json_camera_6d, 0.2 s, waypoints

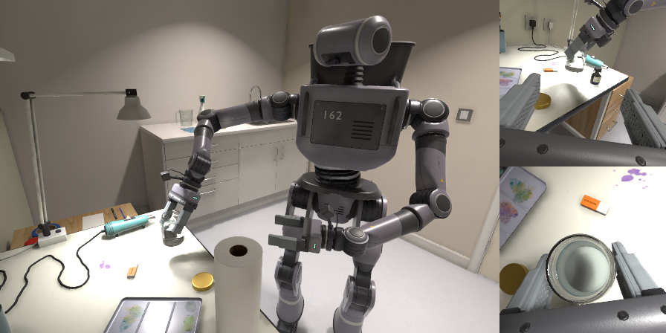R -245 182 804, -41 90 -14, -72 -23 65, 66. L 75 177 730, -97 -10 24, 26 -32 91, 94. Camera 566, 3 -94 -33
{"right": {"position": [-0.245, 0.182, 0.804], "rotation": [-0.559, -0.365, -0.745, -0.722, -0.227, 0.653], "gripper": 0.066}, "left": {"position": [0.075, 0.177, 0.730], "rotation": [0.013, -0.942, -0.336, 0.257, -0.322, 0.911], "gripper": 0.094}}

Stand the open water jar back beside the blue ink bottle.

{"right": {"position": [-0.274, 0.198, 0.817], "rotation": [-0.597, -0.387, -0.703, -0.672, -0.238, 0.701], "gripper": 0.056}, "left": {"position": [0.075, 0.177, 0.730], "rotation": [0.014, -0.942, -0.336, 0.257, -0.321, 0.911], "gripper": 0.094}}
